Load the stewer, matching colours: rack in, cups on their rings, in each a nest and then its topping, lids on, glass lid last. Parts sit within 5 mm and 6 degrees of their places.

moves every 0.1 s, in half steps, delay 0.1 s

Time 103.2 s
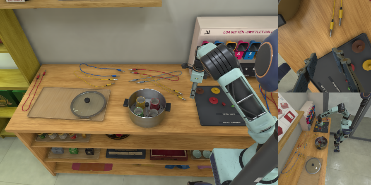C548 R576723451500600500531500595046e562606376

R604514547501498498500e542516559
R603514545501498498500e544520555
R603514545e547522555
R605514546501498498500e551526555
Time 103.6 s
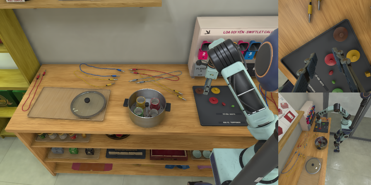C548 R598726462500600500529501596046e571610389

R603514545e554528554
R603514545501498498500e557532551
R605514546502498501500e562534551
R603514545502498501500e565538548
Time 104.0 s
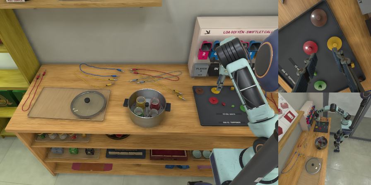C548 R620729472500600499528501596046e583617401

R601512544501498498500e568540543
R596512541501498498500e568542538
R581512536e560538532
R559510525503498499500e543528521
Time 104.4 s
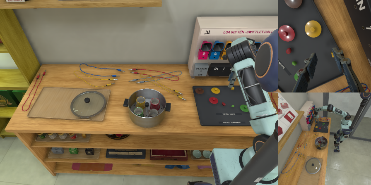C548 R642732481500600499526501596046e598626411

R535504515
R514500507
hold
R498502499500500500500
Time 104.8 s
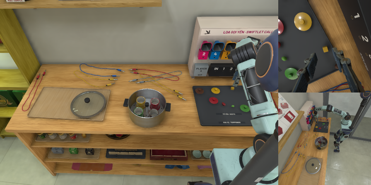C548 R648733484500600500526500597046e605630415

R498500499
hold
R502510501500500500485
R504532500
R506548501500498500500
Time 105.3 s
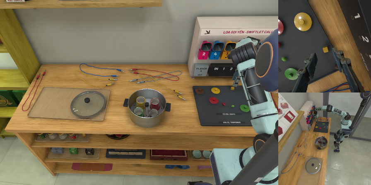C548 R648733484500600500526500597046e605630415

R508550502
R504540500
R502530501
R500516500
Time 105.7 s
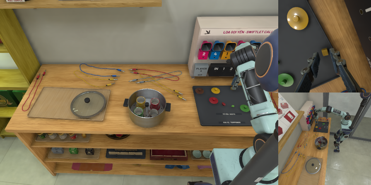C548 R649743484500600500525500597031e607636417

R500508500
hold
hold
hold
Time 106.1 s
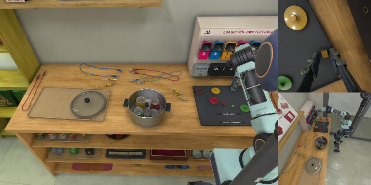C548 R649746484500600500525500597031e607637417

R500498500500500500484
hold
R500500500
hold
R496492500
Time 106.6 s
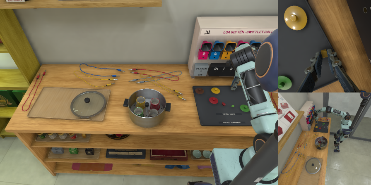C548 R649745484500600500525500597017e607637417

R488474496
R466460492e467470486
R436456486500498500500e445462477
R411460480
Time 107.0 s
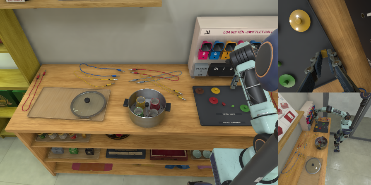C548 R646741483500600500525500597017e604633416

R400466477
R395472477
R393474478499498502500e434468462
R395476477
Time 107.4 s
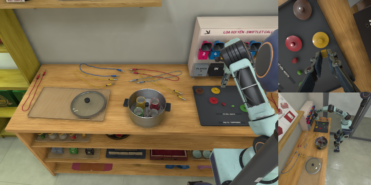C548 R625733479500600501524499597017e590623408

R395478477
R394478476498498499500
R393478478e445484457
R393478478499498502500e447488458
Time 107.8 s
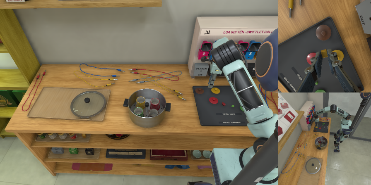C548 R603728473500600500522499597017e577617399

R395478477499498502500e453488459
R394478476e458490459
R394478476499498502500e460492460
R393478478e462496461
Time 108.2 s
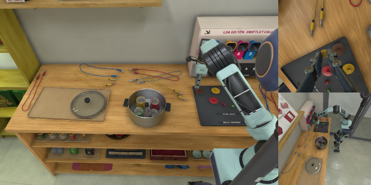C548 R580723468500600500521500598017e566614389

R395478477500498500500
R395480477
R393482478499498502500
R391486477499498502500e467512472
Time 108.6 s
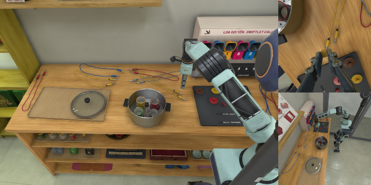C548 R557718463501600500520499598017e558614381

R393490478e464518473
R389494476500498500500e466522479
R391498477e470526483
R392502475499498502500e470530487
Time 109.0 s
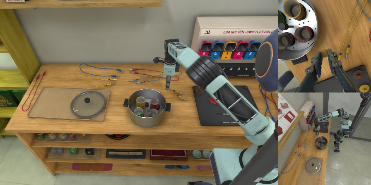C548 R533716457501600500519500598017e551617376

R392504475e471536490
R395508477501498503500
R399512479
R415510482500498500500
